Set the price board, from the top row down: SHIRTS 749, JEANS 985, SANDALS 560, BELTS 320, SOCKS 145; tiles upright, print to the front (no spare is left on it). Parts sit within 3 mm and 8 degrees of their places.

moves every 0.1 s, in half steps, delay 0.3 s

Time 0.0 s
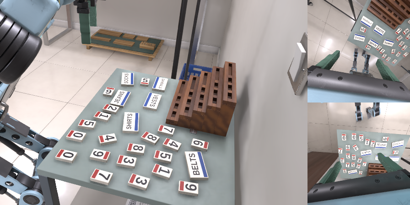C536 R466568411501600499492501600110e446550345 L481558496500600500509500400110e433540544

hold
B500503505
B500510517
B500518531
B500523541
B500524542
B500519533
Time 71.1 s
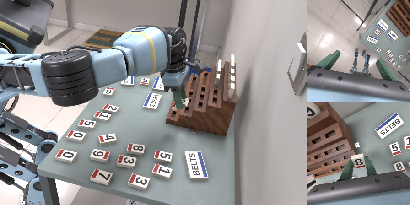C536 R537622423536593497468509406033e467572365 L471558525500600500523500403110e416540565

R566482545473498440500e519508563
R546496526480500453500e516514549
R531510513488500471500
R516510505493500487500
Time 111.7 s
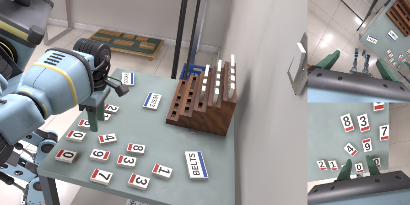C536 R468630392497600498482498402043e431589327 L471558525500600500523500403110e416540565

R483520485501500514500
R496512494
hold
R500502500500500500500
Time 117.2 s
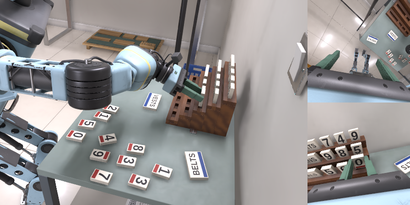C536 R551622431591538480479500402033e473582372 L471558525500600500523500403110e416540565

R500512500
hold
hold
hold
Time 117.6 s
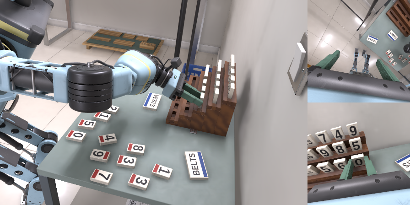C536 R551626431591538480479500402033e474584372 L471558525500600500523500403110e416540565

R500500500500500500510
hold
hold
hold
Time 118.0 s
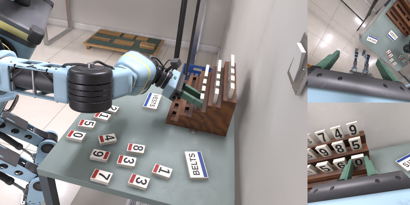C536 R551626431591538480479500402040e474584373 L471558525500600500523500403110e416540565

R494498500
R482490503
R472482498512506501500
R467478487534514503500
R471478470561524505500e478502452
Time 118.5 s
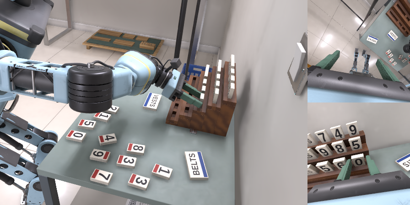C536 R550626432591538480479500402043e473584372 L471558525500600500523500403110e416540565

R482488453581536507500e473510442
R489494441589546509500
R493500434589550511500
R494506430589556513500
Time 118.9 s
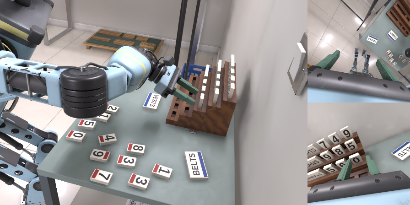C536 R544622429588544482469524408043e471584366 L471558525500600500523500403110e416540565

R496508426586560515500
R498512426582564515500e466512457
R500514428578568518500e467510461
R500512430574570518500e471508468
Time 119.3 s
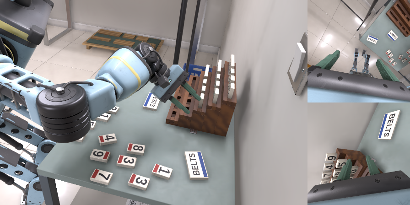C536 R542621414577562487438568460043e463589353 L471558525500600500523500403110e416540565

R502514432570574520500
R505518437566578523500
R506520445562582525500
R506520455554576524500
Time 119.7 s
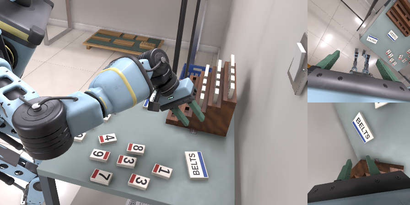C536 R542624398563577493430560537043e456592344 L471558525500600500523500403110e416540565

R507518465544568520500
R506520475530552518500
R503520484517534513500
R501518492508518505500e500496500
